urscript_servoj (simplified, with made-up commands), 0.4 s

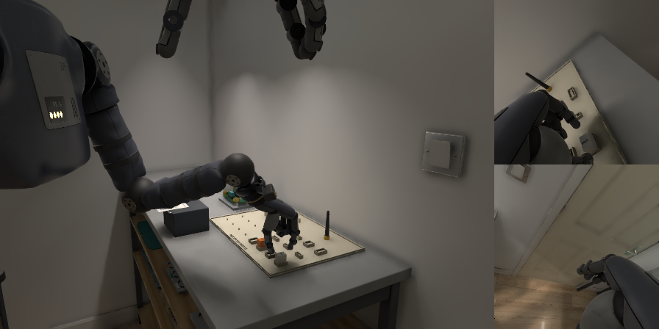R joints 118 73 -77 132 91 -95 58, 400 -270 453, 0 0 -100, 100 0 0, 96, tips 15 -12 123, 21 106 124, 4 106 125, -13 107 122, -28 104 102. L joints 14 12 -28 106 -12 -89 50, 516 156 53, 0 0 -100, -92 -40 0, 22, tips 15 -21 124, 15 -73 126, 6 -43 74, -10 -41 66, -21 -39 60. Torso joints 820. Base. Camera 390 -574 414, 6 97 -21, 100 -6 0
right: servoj([2.0630, 1.2816, -1.3448, 2.2955, 1.5909, -1.6587, 1.0107])
right: rq_move(0)
right: set_thumb([0.015, -0.012, 0.123])
right: set_index([0.021, 0.106, 0.124])
right: set_middle([0.004, 0.106, 0.125])
right: set_ring([-0.013, 0.107, 0.122])
right: set_little([-0.028, 0.104, 0.102])
left: servoj([0.2369, 0.2074, -0.4934, 1.8584, -0.2061, -1.5618, 0.8786])
left: rq_move(196)
left: set_thumb([0.015, -0.021, 0.124])
left: set_index([0.015, -0.073, 0.126])
left: set_middle([0.006, -0.043, 0.074])
left: set_ring([-0.010, -0.041, 0.066])
left: set_little([-0.021, -0.039, 0.060])
set_torso([0.820])
set_base([0.000, 0.000, 0.0000])

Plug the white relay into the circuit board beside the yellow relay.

left: servoj([0.2195, 0.2102, -0.4945, 1.8235, -0.2052, -1.5111, 0.8871])
